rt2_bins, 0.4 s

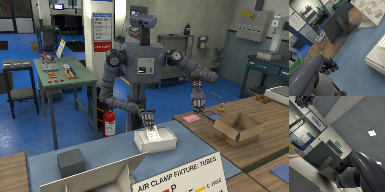R 465 -31 113, 86 3 -51, 50 11 86, 0, tips 13 44 123, 19 53 125, 3 54 125, -11 46 120, -27 51 109. L 478 236 232, 9 -2 -100, -97 21 -9, 60, tips 15 -9 124, 21 -84 125, 4 -85 125, -13 -84 122, -27 -87 110. Base. Camera 1582 -393 851, -88 24 -41, 23 97 6

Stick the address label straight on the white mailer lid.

0 126 129 120 124 156 127 255 123 104 140 128 143 135 127 137 133 128 129 128 128 129 128 128 128 128 128 128 128 96 128 128 128 128 128 128 128 128 128 128 128 128 128 128 128 128 128 128
